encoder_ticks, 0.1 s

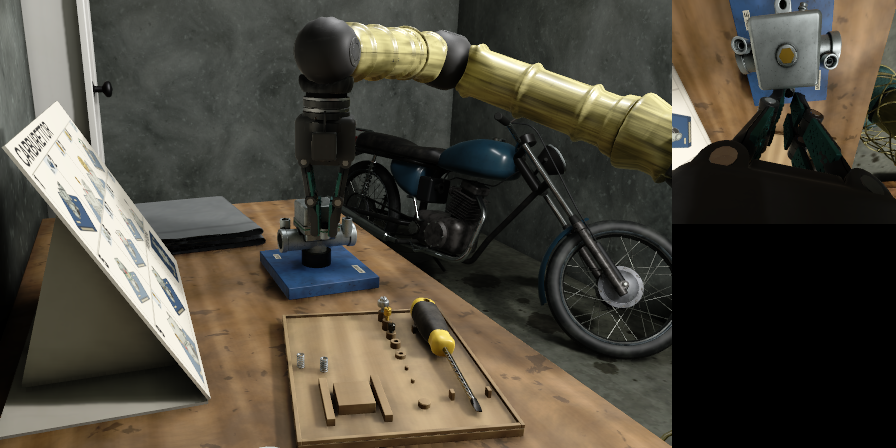R joints 113 45 79 108 107 90 157, 697 -161 928, 1 0 -100, -99 11 -1, 12. Torso joints 448. Camera 746 655 1164, -8 -96 -28, -100 8 1
3333,2563,2951,3276,3262,3077,3840,12,448

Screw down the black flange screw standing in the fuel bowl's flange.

3335,2563,2948,3274,3264,3072,3867,13,448
